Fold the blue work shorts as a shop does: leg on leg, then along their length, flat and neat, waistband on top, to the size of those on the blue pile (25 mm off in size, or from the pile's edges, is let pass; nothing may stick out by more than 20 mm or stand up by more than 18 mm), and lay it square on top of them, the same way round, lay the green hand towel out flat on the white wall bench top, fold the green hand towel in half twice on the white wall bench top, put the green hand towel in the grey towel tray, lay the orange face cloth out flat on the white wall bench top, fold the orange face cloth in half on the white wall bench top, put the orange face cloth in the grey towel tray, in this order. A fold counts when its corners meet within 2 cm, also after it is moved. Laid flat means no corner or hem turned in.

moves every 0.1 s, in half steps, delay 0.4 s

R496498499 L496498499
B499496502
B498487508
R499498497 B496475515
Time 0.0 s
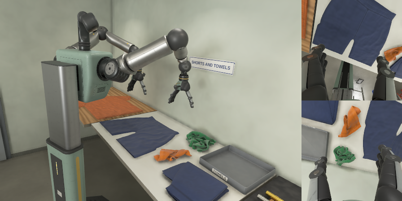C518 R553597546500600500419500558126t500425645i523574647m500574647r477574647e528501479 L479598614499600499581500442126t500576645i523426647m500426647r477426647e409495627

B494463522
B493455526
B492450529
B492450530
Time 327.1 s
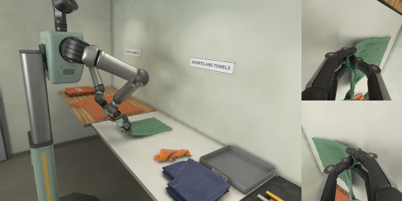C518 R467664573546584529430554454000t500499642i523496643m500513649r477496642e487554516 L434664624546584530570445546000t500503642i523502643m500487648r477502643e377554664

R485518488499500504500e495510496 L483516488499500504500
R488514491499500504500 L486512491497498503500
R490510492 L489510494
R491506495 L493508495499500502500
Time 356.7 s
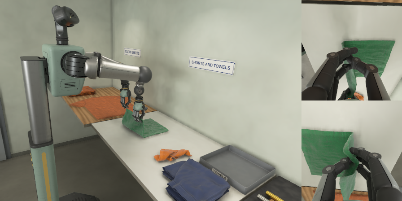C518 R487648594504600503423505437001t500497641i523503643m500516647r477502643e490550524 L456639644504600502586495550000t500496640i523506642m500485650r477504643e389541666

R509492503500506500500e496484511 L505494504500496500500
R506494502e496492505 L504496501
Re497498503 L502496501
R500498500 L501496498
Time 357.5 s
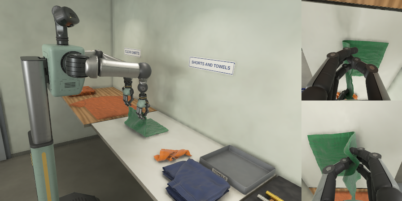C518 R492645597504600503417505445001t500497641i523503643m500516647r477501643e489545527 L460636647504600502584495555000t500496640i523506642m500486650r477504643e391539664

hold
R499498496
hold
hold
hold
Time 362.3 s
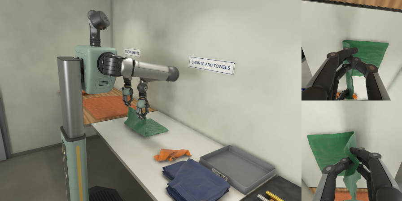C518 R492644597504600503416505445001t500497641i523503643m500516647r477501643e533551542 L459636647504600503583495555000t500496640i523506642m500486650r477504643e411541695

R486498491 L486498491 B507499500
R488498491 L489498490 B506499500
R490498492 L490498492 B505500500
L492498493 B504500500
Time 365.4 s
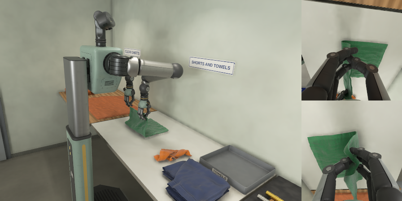C518 R495647599501600501414502449001t500497641i523503643m500516647r477501643e539546550 L463638649503600502583496556000t500496640i523506642m500486650r477504643e419537699

R522512510498508506500 L528516517499498502500
R522512510498508506500 L528516517499496502500
R524514511499508504500 L526518516497496501500
R522514510499508504500 L526518516497498501500
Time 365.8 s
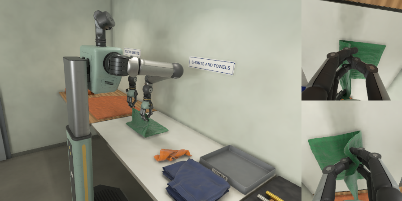C518 R499649601499600500412499453001t500497641i523503643m500516647r477501643e540546549 L468641653501600501581498558000t500496640i523506642m500486650r477504643e421537698

R521514512499508504500m500486495 L527516518499498502500
R521514512499508504500 L526516516499496504500
R522514510499508504500 L526518516e518522492
R522514510498508506500 L526518516499498502500e518520492
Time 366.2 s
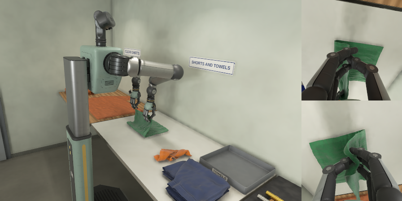C518 R504652604495600498409495458001t500497641i523503643m500516647r477501643e540548548 L475646656500600499580501560000t500496640i523506642m500486650r477504643e423540697

R522514510498508506500 L525518518499496502500
R522514510499508504500 L525518518499496502500
R522514510499508504500 L526518516497496501500
R520514509498508506500 L526520516
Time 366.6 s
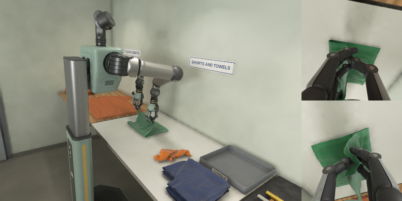C518 R509656607491600497407491464001t500497641i523503643m500516647r477501643e539551548 L481650660497600498579503561000t500496640i523506642m500486650r477504643e427543696

R521514512500508506500 L526520516499498502500
R521516512501508504500 L524520517499498504500
R522516510499508504500 L526520516497496501500
R523516508499508504500 L526520516497496501500
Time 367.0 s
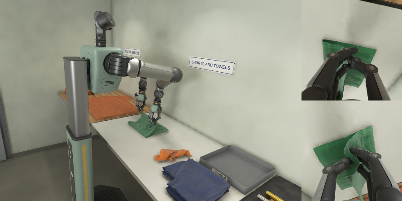C518 R514660609487599496406486470001t500497641i523503643m500516647r477502643e539553549 L487654665496600496577506564000t500496640i523506642m500486650r477504643e431546694

R520514509501508504500 L524520515
R520514509500508506500 L524520517499498502500
R520516509500508506500 L524520515499496502500
R522516510499508504500 L526520516499496502500
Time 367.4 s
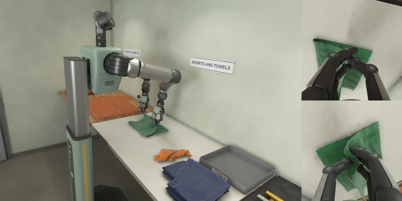C518 R519663612483598496405482475001t500497641i523503643m500516647r477502643e537556551 L493659668494600494575509565000t500496640i523506642m500486650r477504643e436549691

R522516510499508504500 L524520515499496502500
R520516509500508506500r500498499 L524520517
R519514507501508504500 L521520514499498502500
R516512508499506504500 L519518513497498501500
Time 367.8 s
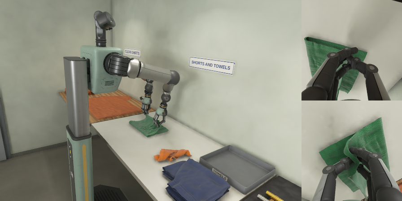C518 R524667615478598497404478481001t500497641i523503643m500516647r477502643e536558553 L499664672492599493574511567000t500496640i523506642m500486650r477504643e442552687

R515512505499506504500 L517516512499498502500
R511510504499506502500 L513514511500498500500
R511508504501506503500 L512512507500498500500
R509506503t500510495 L511508506
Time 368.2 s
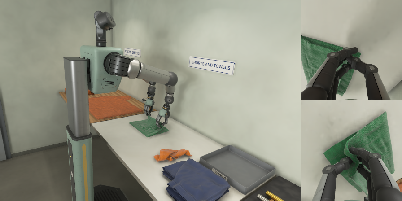C518 R529671617474597497404474487001t500497641i523503643m500516647r477502643e533561557 L504669676491599491572513568000t500496640i523506642m500486650r477504643e448556682

R508504501499502502500 L507506505500498500500
R506502500 L503504503
R502502501500502500500 L501504503
Rr500497499
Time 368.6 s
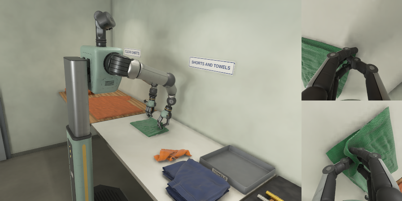C518 R532673619471596498405471491001t500497641i523503643m500516647r477502643e530564561 L508673678490599490571514569000t500496640i523506642m500486650r477504643e452559677

R499498497500502500500
hold
R498498495m500485495 L498498499
Ri500498500 L498498499
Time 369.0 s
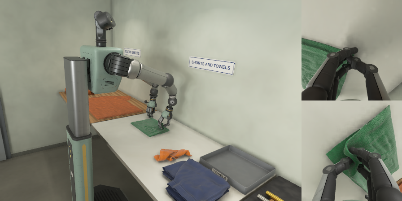C518 R533675620471596498405471492001t500498641i523503643m500516647r477503644e528565563 L509674679490599490570514570000t500496640i523506642m500486650r477504643e454561674

hold
hold
R499500497t500511495i500498499r500496499 L498500499
R499502496 L499504502499500502500t500492496
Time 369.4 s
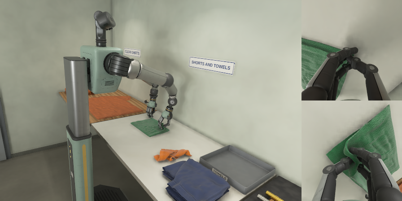C518 R533675620471596498405471492001t500498641i523503643m500516647r477503644e528565564 L509674679490599490570514570000t500496640i523506642m500486650r477504643e455561674

R499502496499502496500t500506497i500501500m500487496r500499500 L499504502t500497499i500496502m500517493r500497501
R504502495500506489500t500497501i500505502m500491498r500503501 L499502504t500505503i500493503m500513495r500494503
R506500494500506487500t500488503i500511503m500497499r500510502 L497502501t500514504i500486504m500506496r500488503
R506498494500506487500t500491503i500507502m500493498r500506501 L498500499t500510504i500492503m500506497r500493503
R503498497501506485500t500488503i500508502m500497498r500507501 L498496499t500511503i500492502m500501498r500493502
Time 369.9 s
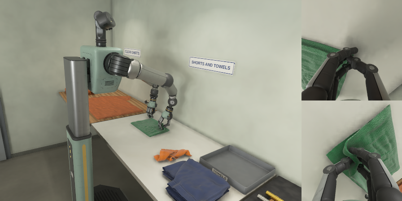C518 R533675620471596498405471492001t500498642i523502644m500517648r477503645e527565564 L510675679489599489570515569000t500496640i523506642m500486650r477504643e456562672

R505500498501508485500i500502501m500496499r500502501 L499494502t500505502i500497501m500502499r500497501
R507498498500508487500t500489501i500504500m500502499r500505500 L502494501t500506501i500494500m500498499r500495500
R508498496500506487500t500498500i500501500m500501500r500502500 L500492500t500502500i500498500m500500499r500498500
R510498497500506487500t500498499i500504500m500505500r500505500 L498488499t500505500i500496500m500496500r500496500
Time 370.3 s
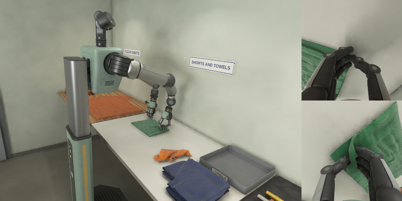C518 R535676619480598499402480497006t500489644i523511646m500513647r477510646e530565561 L510676680489599489570515569000t500506644i523495646m500491648r477494646e457563670

R510498497500506487500t500501499i500502500m500503500r500502500 L499484502t500502500i500499500m500499500r500499500
R512496496501506485500t500497499i500505500m500506500r500505500 L497482503503500499500t500505500i500496500m500496500r500496500
R515496495500506487500t500499500i500502500m500502500r500502500 L494478504503500497500t500507500i500493500m500493500r500493500
R517498495t500496500i500505500m500504500r500504500 L494478506503500497500t500510500i500490500m500490500r500490500
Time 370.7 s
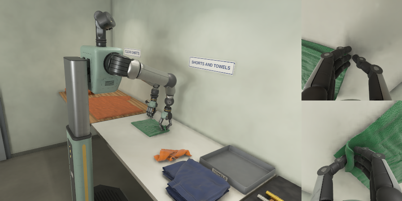C518 R537676619490600500401490502014t500481646i523514647m500513646r477514647e531564558 L511675681489599489570515569003t500511645i523490647m500491646r477491646e457563670

R517498495499502497500t500494500i500507500m500506500r500507500 L491478507503500497500t500511500i500489500m500489500r500489500
R519498494t500492500i500508500m500508500r500508500 L494478506503500497500t500508500
R521498495t500494500m500506500r500506500 L495478507503500497500
R521498495 L494478504
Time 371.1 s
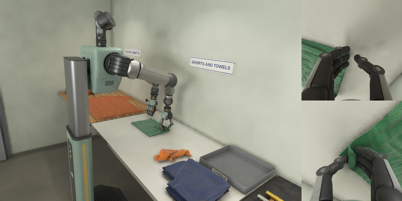C518 R541676619499600500400499507021t500480645i523518647m500518646r477518647e532563557 L511670683491599491571513570017t500518645i523484647m500484646r477484646e455559674

R521496495 L494478506503500497500
R521492495 L494478506
R518488496 L494478506503500497500
R517484495 L495478507503500497500
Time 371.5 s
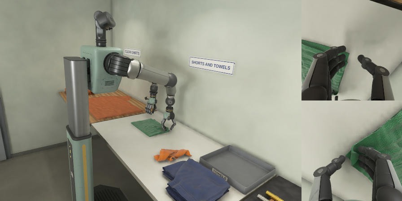C518 R545676618500600500400500507034t500473645i523525647m500525646r477526647e532563557 L510667684493600493571510570031t500525645i523476647m500476646r477476647e452556678

R515478495 L494478506503500497500
R510470495 L494480504503500497500
R508464496 L494480506
R503460497 L495478507503500497500
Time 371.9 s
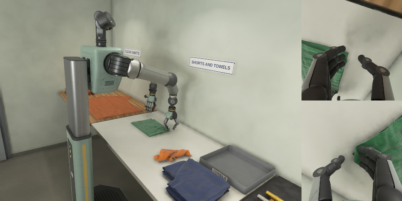C518 R550674618500600500400500507036t500472645i523526647m500526646r477526647e532563557 L509662686495600496571507570032t500526645i523476647m500476646r477476647e449553681

R499458497 L495478507
R496458499 L494478506503500497500
R494464498 L494480504503500497500
R494478498
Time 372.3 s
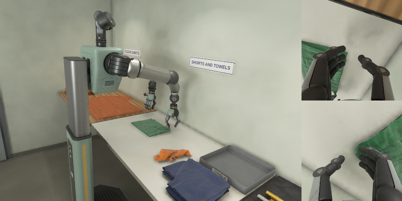C518 R553667617500600500400500507036t500472645i523526647m500526646r477526647e535558555 L508658689498600498571503570032t500526645i523476647m500476646r477476647e445549685

hold
L499498497
hold
hold
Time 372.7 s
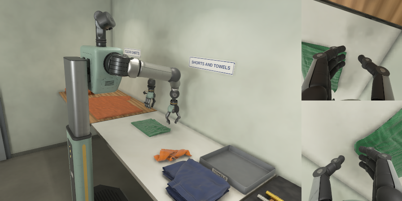C518 R552659617500600500400500507036t500472645i523526647m500526646r477526647e537554553 L508654690499600500571500570032t500526645i523476647m500476646r477476647e442547687

hold
hold
hold
R499498497 L499498496
hold
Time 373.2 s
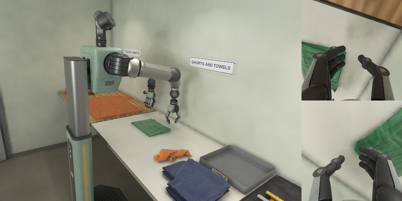C518 R552660617500600500400500507036t500472645i523526647m500526646r477526647e537554553 L508654690499600500571501570032t500526645i523476647m500476646r477476647e443547687

L497498497
hold
L499498496
L503498492
L506502483500502500500
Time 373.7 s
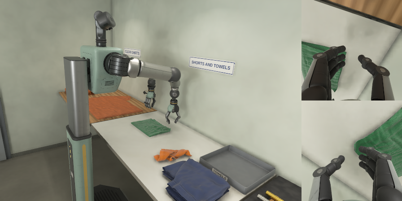C518 R552660617500600500400500507036t500472645i523526647m500526646r477526647e537554553 L508654690499600500571501570032t500526645i523476647m500476646r477476647e443547687

L510504474500504500500e523500485
L514508467500506500500
L518512462501508498500
L518518457501510498500
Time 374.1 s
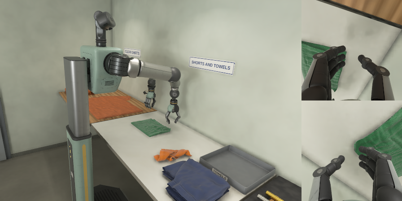C518 R552659617500600500400500507036t500472645i523526647m500526646r477526647e537554553 L509654688499600500572501570032t500526645i523476647m500476646r477476647e443547687

L519520460500510500500
L518524462500508500500
L515526463500508500500
L515526465501508498500
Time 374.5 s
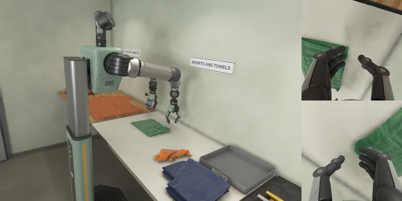C518 R552660617500600500400500507036t500472645i523526647m500526646r477526647e537554554 L512657682500600500575500566032t500526645i523476647m500476646r477476647e447547684

L514528467501508498500
L511532470500508500500
L512536472500506500500
L509538476500504500500
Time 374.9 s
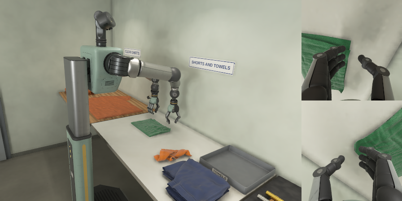C518 R552660617500600500400500507036t500472645i523526647m500526646r477526647e537554554 L517664673500600500580500560032t500526645i523476647m500476646r477476647e453552678

L507534479501504498500
L504526484501504498500
L502516490
L500508494
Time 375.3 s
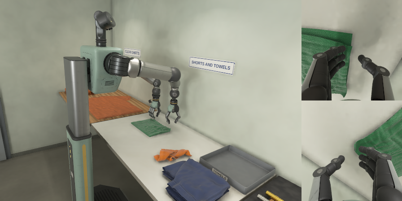C518 R552660617500600500400500507036t500472645i523526647m500526646r477526647e537554554 L519672667500600500582501557032t500526645i523476647m500476646r477476647e457558672

L499502497
hold
hold
hold
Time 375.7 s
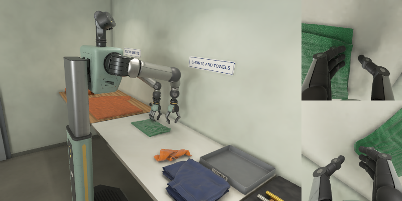C518 R552660617500600500400500507036t500472645i523526647m500526646r477526647e537554553 L520676665500600500583500555032t500526645i523476647m500476646r477476647e459561669

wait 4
L497500501
hold
L496500499
hold
hold
hold
L495500502
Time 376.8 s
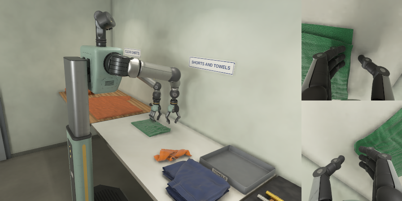C518 R552660617500600500400500507036t500472645i523526647m500526646r477526647e537554554 L521677665500600500583500555032t500526645i523476646m500476646r477476646e459561669

L492500505
L490500509
L490498509
L490498509m500500501
L490500509
L492500510
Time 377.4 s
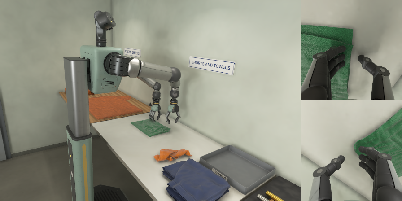C518 R552660617500600500400500507036t500472645i523526647m500526646r477526647e537554554 L520677666500600500583500555032t500526645i523476646m500476646r477476646e458561670

L493500508
L494500504
Lr500500501
Lm500499500
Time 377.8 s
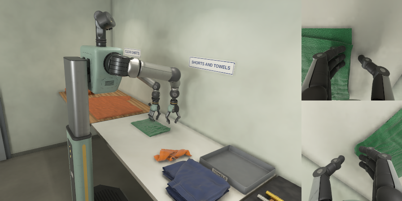C518 R552660617500600500400500507036t500472645i523526647m500526646r477526647e537554554 L518677668500600500583500555032t500526645i523476646m500476647r477476646e457561671

Li500500501
Rt500498500i500502500m500502500r500502500
Rt500495500i500505500m500505500r500505500 Lr500499500
R496500499501504503500t500491500i500508500m500508500r500508500 Lm500499500
R496502501502508505500t500489500i500510500m500510500r500510500
R495506502502512505500t500488500i500511500m500512500r500511500
R493510502502516507500t500490500i500510500m500510500r500510500
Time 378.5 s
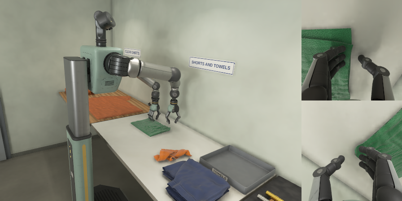C518 R552660617500600500400500507037t500472645i523527647m500527646r477527647e537554554 L518677669500600500583500555032t500526645i523476647m500476647r477476647e456561672

R490512503504518508500 Li500500499m500499500r500499500
R492514504503518510500
R493514502503518510500
R492516504503520510500
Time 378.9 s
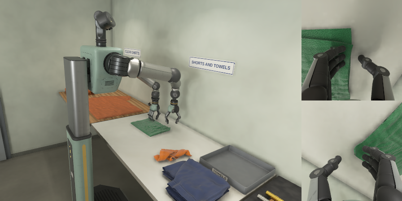C518 R552660618497600501401497513056t500462645i523536647m500537647r477536647e536555553 L518677669500600500583500555032t500526645i523476647m500476647r477476647e456561672

R492518504503520510500 Lm500499500r500499500
R492520504504516508500
R494520504504514508500
R494524504502512505500
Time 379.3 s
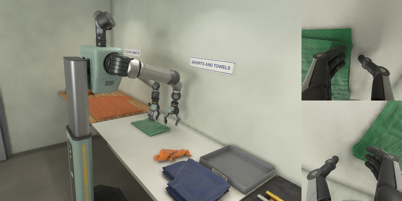C518 R550664619489599504405489528069t500456645i523543647m500543647r477543647e535560553 L518677669500600500583500555032t500526645i523476646m500476647r477476647e456561672

R494526504502512505500
R494524504501510504500 Li500500501
R495518502501508503500
R496512501
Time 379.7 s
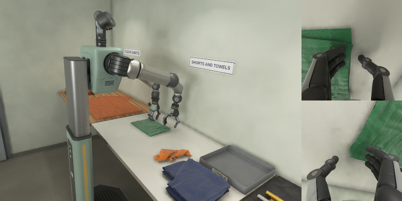C518 R549668620484598508409482538069t500456645i523543647m500543647r477543647e534563554 L518677669500600500583500555032t500526645i523476646m500476646r477476647e456561672

R496508499501502503500
hold
hold
hold
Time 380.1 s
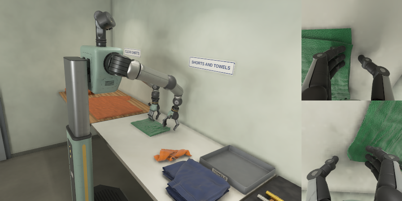C518 R549674621482598510413479545069t500456645i523543647m500543647r477543647e531567556 L518677669500600500583500555032t500526645i523476647m500476646r477476647e456561672

hold
R489500500501502498500 Li500499500
R482504504
R479504505
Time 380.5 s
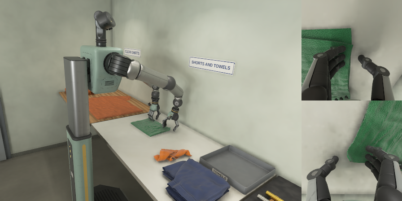C518 R548675621480598510414478545069t500456645i523543647m500543647r477543647e530568557 L518677669500600500583500555032t500526645i523476647m500476646r477476647e457561672

R481500506
R483500507 Li500499500
R483498505 Lr500499500
R485498505 Lr500499500
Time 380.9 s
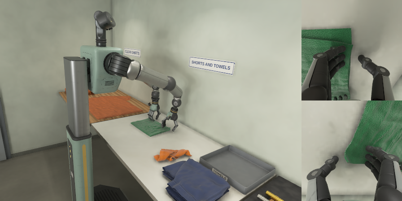C518 R546676622481598511414478546069t500456645i523543647m500543647r477543647e530569556 L518677669500600500583500555032t500526645i523476647m500476646r477476647e456561672

R488496504 Lr500500499
R489494502 Lr500500501
R489490502 Lm500500501r500500501
R488490504
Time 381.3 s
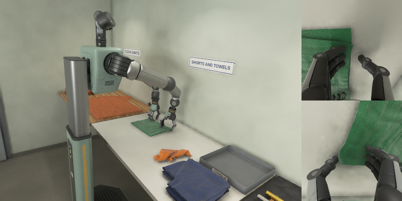C518 R543676624481598511414478546069t500456645i523543647m500543647r477543647e530569557 L518677669500600500583500555032t500526645i523476647m500476646r477476646e457561672

R486492503
R486496503
R485498505
R483498507 Lm500499500
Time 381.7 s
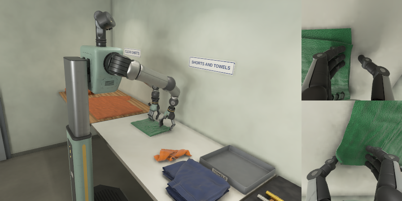C518 R541675625481598511414478546069t500456645i523543647m500543647r477543647e530569557 L518677669500600500583500555032t500526645i523476647m500476647r477476647e457561672

R483498507
R483498505
R483498505 Lr500500499
R489500502 Li500500499m500499500
